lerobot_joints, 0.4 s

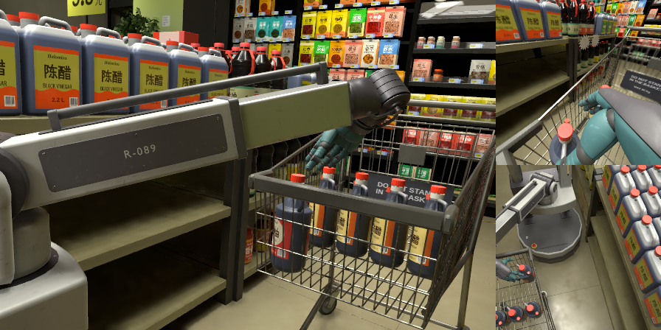R joints 37 104 181 48 -106 -35, 606 -228 817, -28 49 -83, 91 41 -6, 93, tips 15 -10 122, 21 103 119, 4 105 123, -13 105 119, -28 101 98. Torso joints 323. Camera -180 -579 966, 82 54 -19, 56 -82 7
{"j1.pos": 36.6, "j2.pos": 103.8, "j3.pos": 180.8, "j4.pos": 47.5, "j5.pos": -106.4, "j6.pos": -35.4, "grip.pos": 100, "thumb_x.pos": 14.9, "thumb_y.pos": -9.7, "thumb_z.pos": 122.0, "index_x.pos": 21.3, "index_y.pos": 103.4, "index_z.pos": 119.1, "middle_x.pos": 4.0, "middle_y.pos": 105.1, "middle_z.pos": 122.9, "ring_x.pos": -12.5, "ring_y.pos": 105.4, "ring_z.pos": 119.5, "little_x.pos": -28.4, "little_y.pos": 101.5, "little_z.pos": 98.4, "t1.pos": 323.4}

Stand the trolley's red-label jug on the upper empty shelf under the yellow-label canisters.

{"j1.pos": 38.3, "j2.pos": 101.1, "j3.pos": 196.5, "j4.pos": 47.0, "j5.pos": -105.7, "j6.pos": -38.7, "grip.pos": 100, "thumb_x.pos": 14.8, "thumb_y.pos": -9.7, "thumb_z.pos": 122.0, "index_x.pos": 21.3, "index_y.pos": 103.4, "index_z.pos": 119.1, "middle_x.pos": 3.9, "middle_y.pos": 105.1, "middle_z.pos": 122.9, "ring_x.pos": -12.6, "ring_y.pos": 105.3, "ring_z.pos": 119.5, "little_x.pos": -28.4, "little_y.pos": 101.5, "little_z.pos": 98.4, "t1.pos": 323.5}
